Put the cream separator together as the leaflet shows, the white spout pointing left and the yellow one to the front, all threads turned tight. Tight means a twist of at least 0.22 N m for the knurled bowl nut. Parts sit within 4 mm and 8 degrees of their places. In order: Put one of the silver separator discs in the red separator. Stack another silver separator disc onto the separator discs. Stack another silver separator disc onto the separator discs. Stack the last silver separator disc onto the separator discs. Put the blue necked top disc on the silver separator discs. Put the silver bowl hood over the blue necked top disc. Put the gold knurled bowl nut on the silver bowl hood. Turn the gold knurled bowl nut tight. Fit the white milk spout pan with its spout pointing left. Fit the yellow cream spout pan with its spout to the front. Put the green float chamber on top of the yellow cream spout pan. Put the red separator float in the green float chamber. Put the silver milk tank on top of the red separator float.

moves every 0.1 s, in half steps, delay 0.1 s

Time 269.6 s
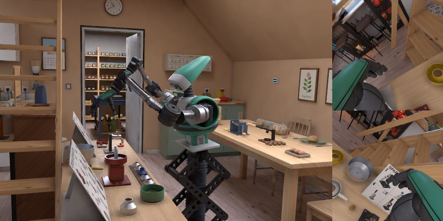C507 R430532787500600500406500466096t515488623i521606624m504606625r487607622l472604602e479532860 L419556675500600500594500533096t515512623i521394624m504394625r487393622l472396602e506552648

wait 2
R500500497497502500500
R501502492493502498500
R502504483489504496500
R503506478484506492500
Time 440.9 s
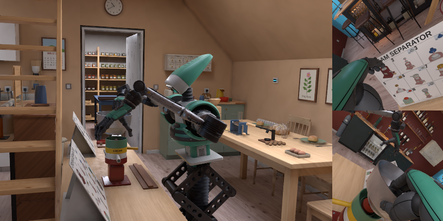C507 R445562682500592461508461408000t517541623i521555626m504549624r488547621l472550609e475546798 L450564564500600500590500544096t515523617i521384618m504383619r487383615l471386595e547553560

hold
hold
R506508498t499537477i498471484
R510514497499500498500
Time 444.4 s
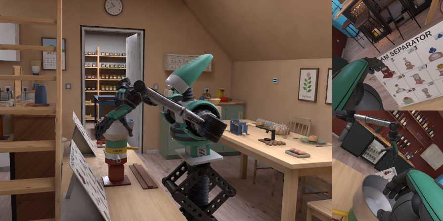C507 R447552683502592460508460409030t515524625i521569625m504569625r488569621l473571610e473544796 L450564564500600500590500544096t515523617i521384618m504383619r487383615l471386595e547553560

hold
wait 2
R504496518503514500500t500496500i500505500m500505500r500505500l500505500
R507492538507528499500t500490500i500510500m500510500r500510500l500511500
R513486568510540500500t500485500i500515500m500515500r500514500l500514500
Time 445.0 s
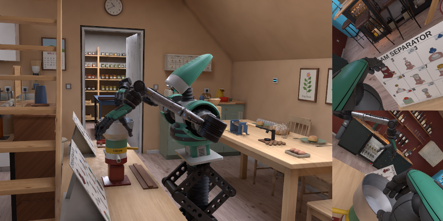C507 R447552685500592461502461408035t515522625i521572626m504572625r488573621l473575610e475544797 L450564564500600500590500544096t515523617i521384618m504383619r487383615l471386595e547553560

R520482594512546499500t500483500i500516500m500516500r500516500l500513499
R524478611512550496500
R522478615513552494500m500506500l500504499
R518480610512550493500l500503499
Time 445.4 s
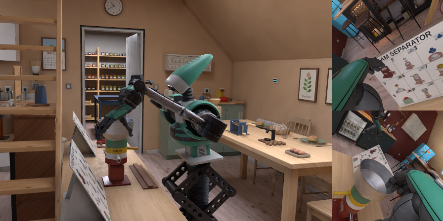C507 R451548705489595471469469410070t515504625i521589626m504590625r488590621l473590609e491549807 L450564564500600500590500544096t515523617i521384618m504383619r487383615l471386595e547553560

R517480599512548493500i500501500
R513484571511540491500
R508490542508530494500
R503496520505518496500
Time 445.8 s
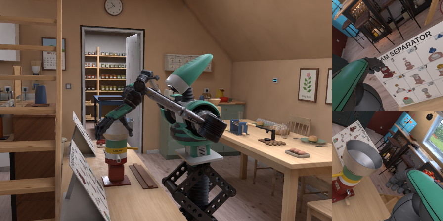C507 R454545724486597482440477423073t515503625i521591626m504591625r488591621l473593608e502555811 L450564564500600500590500544096t515523617i521384618m504383619r487383615l471386595e547553560

hold
hold
hold
hold
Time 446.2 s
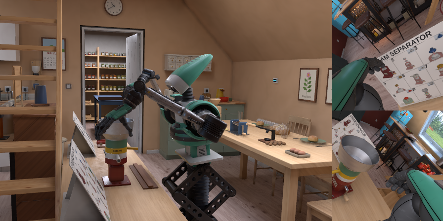C507 R454544726486598484435479427073t515503625i521591626m504591625r488591621l473593608e503556811 L450564564500600500590500544096t515523617i521384618m504383619r487383615l471386595e547553560

hold
hold
hold
hold
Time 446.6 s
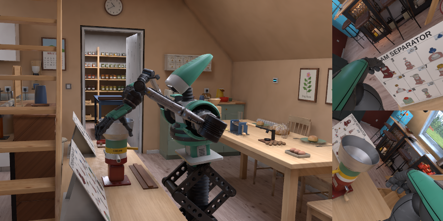C507 R454544726486598484436479426073t515503625i521591626m504591625r488591621l473593608e502555811 L450564564500600500590500544096t515523617i521384618m504383619r487383615l471386595e547553560

hold
hold
hold
hold
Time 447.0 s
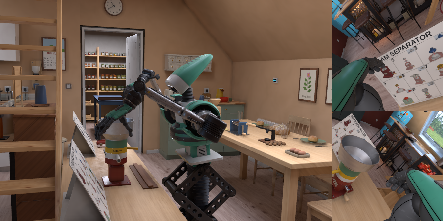C507 R454544726486598484436479426073t515503625i521591626m504591625r488591621l473593608e502555811 L450564564500600500590500544096t515523617i521384618m504383619r487383615l471386595e547553560

done
